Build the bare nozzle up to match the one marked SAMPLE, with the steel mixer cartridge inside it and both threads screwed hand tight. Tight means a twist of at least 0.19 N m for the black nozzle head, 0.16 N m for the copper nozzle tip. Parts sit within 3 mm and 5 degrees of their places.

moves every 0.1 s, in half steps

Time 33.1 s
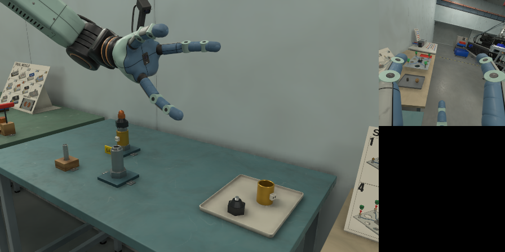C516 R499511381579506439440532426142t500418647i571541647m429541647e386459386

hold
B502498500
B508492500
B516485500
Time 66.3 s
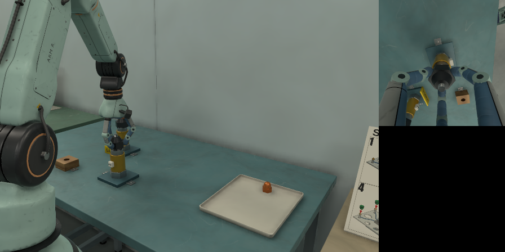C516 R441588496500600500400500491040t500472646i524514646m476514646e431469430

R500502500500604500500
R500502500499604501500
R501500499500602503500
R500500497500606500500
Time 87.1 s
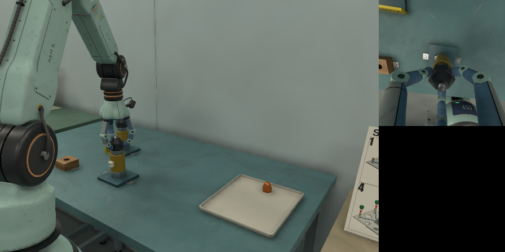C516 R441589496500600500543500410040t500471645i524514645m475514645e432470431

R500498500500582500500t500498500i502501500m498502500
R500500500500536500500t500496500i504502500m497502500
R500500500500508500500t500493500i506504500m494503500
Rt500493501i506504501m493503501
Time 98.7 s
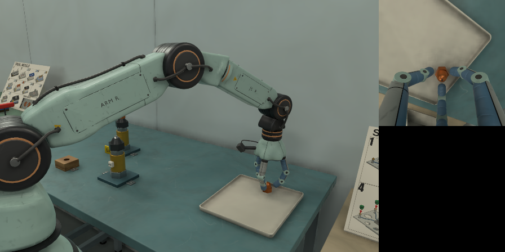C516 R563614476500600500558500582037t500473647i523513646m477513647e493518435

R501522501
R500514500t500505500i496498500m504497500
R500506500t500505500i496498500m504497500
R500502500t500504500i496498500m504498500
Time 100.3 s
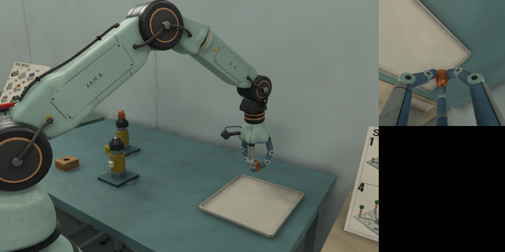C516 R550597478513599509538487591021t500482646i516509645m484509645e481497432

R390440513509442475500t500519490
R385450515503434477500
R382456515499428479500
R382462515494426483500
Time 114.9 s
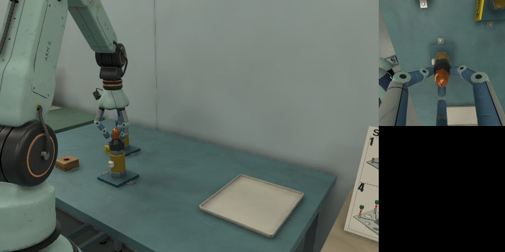C516 R441580496500600500589500546038t500473646i524513647m476514647e431467426

R500500500500382500500
R500500500500382500500
R500500500500384500500
R500500500500384500500
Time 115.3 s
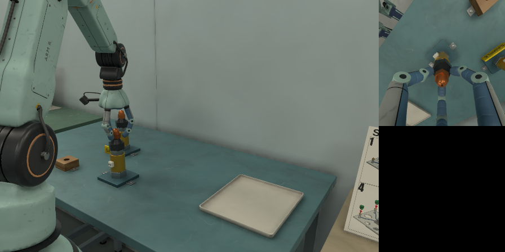C516 R441580496500600500520500598038t500473646i524513647m476514647e431467426

R500500500500384500500
R500500500500382500500
R500500500501382499500
R500500500501382499500
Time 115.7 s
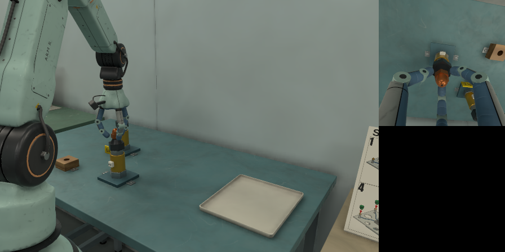C516 R441581496500600500437500578038t500473646i524513647m476514647e431467426

R500500500500382500500
R500500500499384499500
R500500500501384499500
R500500500500382500500t500510500i495497499m505497499
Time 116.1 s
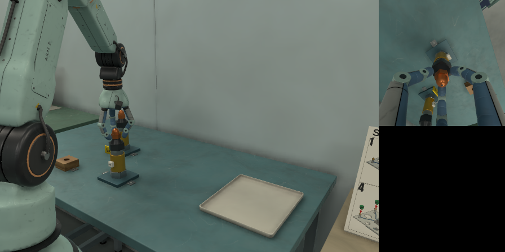C516 R441581496500600500400500502038t500473646i524513647m476514647e431467426

R500500500500382500500
R500500500500404500500t500505500i495498500m505497500
R500500500500450500500t500499500i496498500m504498500
Ri496498500m504498500
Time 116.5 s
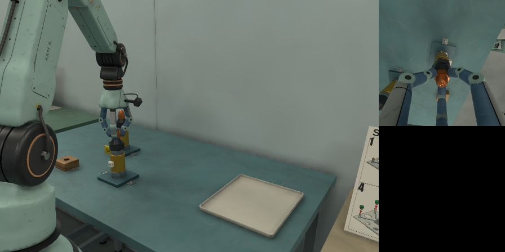C516 R441580496500600500420500440026t500479647i519511647m481511647e431468426

R500500500500498500500t500504499i497498499m503498499
R500500500t500510496i491495495m510494495
Rt500515494i485492492m515491491
R500500500500524500500t500515493i483490490m518490489
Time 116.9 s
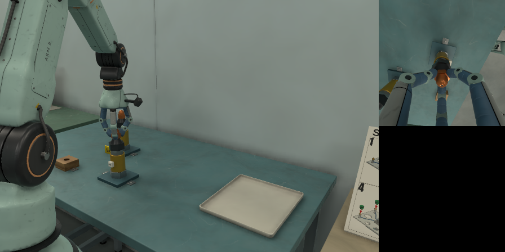C516 R441581496500600500421500439022t500481646i517510646m483509646e431468426

R500498500500570500500t500515493i482490490m518490489
R499498499500604500500
R499498499500616500500t500517492i479489488m520488488
R500498500500616500500t500519490i477488485m522487485
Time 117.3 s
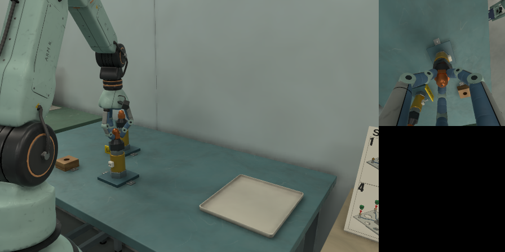C516 R441581496500600500400500501021t500482646i516509646m484510646e431468426

R500498500500618500500t500520490i477487485m523486485
R500498500500620500500t500519490
R499498501500618500500
R499498501500618500500
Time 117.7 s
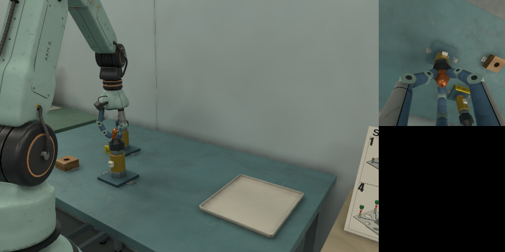C516 R441581496501600500438501578021t500482646i516509646m484509646e431468426

R500498500500618500500
R500498500501616501500
R500498500501616501500
R500498500500620500500i477488486m522487486
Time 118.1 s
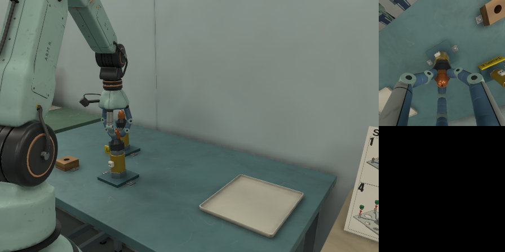C516 R441581496500600500520500598021t500482646i516509646m484510646e431468426

R499498501500618500500
R500498500500616500500
R500498500500618500500
R501498501500618500500
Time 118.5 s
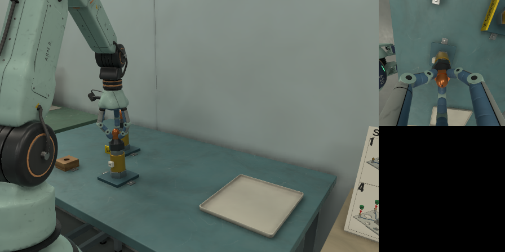C516 R441581496500600499588500547021t500482646i516509646m484510646e431468427

R500498500500618500500
R500498500500618500500
R500498500500618500500
R500498500500618500500
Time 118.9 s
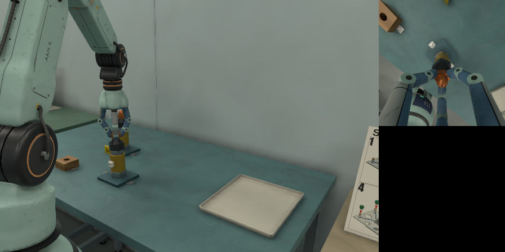C516 R441581496500600499592500461021t500482646i516509646m484510646e431468427

R501498499500618500500
R501498499500620500500t500511495i487493493m513492493
R500498500500616500500t500501500i499499500m501499500
R500498500499594499500t500498500i502501500m498501500
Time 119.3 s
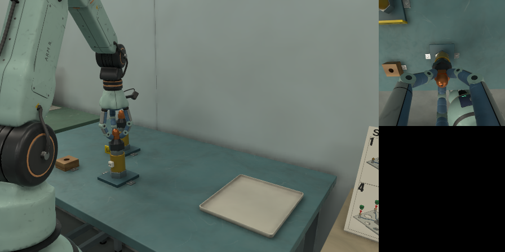C516 R441581496500600500528500404022t500482646i517510646m483510646e431468426

R500498500499550499500t500496500i503502500m497502500
R500500500500514500500t500493500i505504500m495503500
Rt500493500i506504500m494503500
Ri504502500m496502500
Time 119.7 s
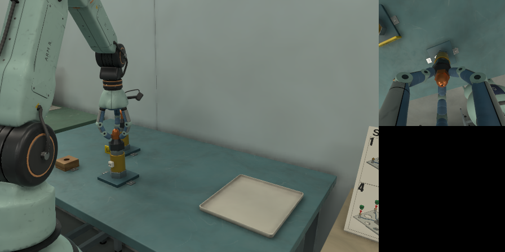C516 R441581496500600500507500400034t500474647i522513646m479513646e431468426

Rt500498500
R500500500500478500500
R500500500500434500500
R500500497500400500500
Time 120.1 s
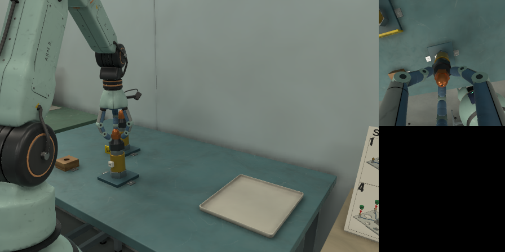C516 R441581496500600500529500404038t500472647i524513646m477514646e431468426

R500500497500390500500
R500500500500388500500
R500500500500386500500
R500500500500386500500
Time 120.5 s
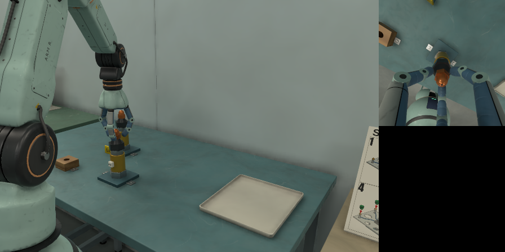C516 R441581496500600500591500458038t500472647i524513646m477514646e431468426

R500500500500388500500
R500500500500386500500
R500500500500386500500
R500500500500388500500
